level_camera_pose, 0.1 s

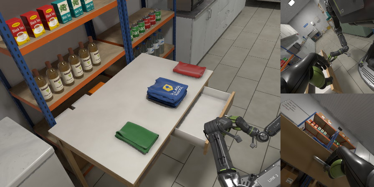R 465 1139 984, -74 41 53, -34 -91 23, 2, tips 14 38 123, 17 54 125, 3 55 125, -12 57 121, -28 50 109. L 347 912 723, 13 98 17, -63 21 -75, 31, tips 15 -24 124, 21 -70 125, 4 -69 126, -12 -70 122, -28 -72 109. Base. Camera 1872, -6 64 77, 100 10 0
R616785496426541553466409523002t500500500i500500500m500500500r500500500l500500500 L587728431513598517437521425031t500500500i500500500m500500500r500500500l500500500 B500500500

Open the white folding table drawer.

R618785495426541553466409523000t505531484i502480491m502489494r501497499 Lt500500501i500499500
